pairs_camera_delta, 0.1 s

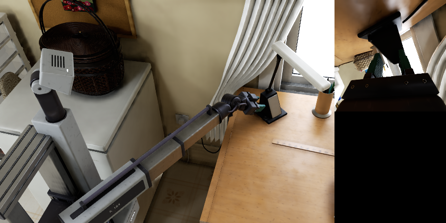R 415 -35 1707, 78 2 62, -39 -76 52, 40. Base. Camera 2084, -12 -70 -71

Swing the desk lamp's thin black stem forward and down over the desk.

position x=-2 y=-12 z=-12 rotation rx=-0.1 ry=-0.1 rz=+0.1 | base forward=+0 left=+0 turn_left=+0.0
